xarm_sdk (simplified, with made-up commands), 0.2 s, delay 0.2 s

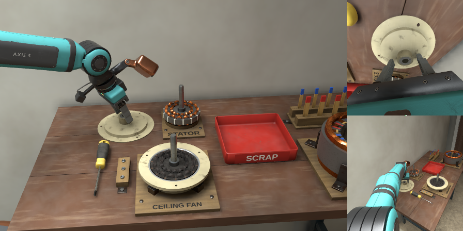R 393 460 48, 19 27 -94, -81 58 0, 60. Camera 841 -394 639, -26 80 -53, 95 30 -3
arm.set_servo_cartesian([392.8, 460.2, 47.7, 179.9, 19.3, -125.7])
arm.set_gripper_position(466)

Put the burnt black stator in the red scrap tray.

arm.set_servo_cartesian([410.5, 439.8, 100.7, 179.8, 19.2, -129.2])
arm.set_gripper_position(339)
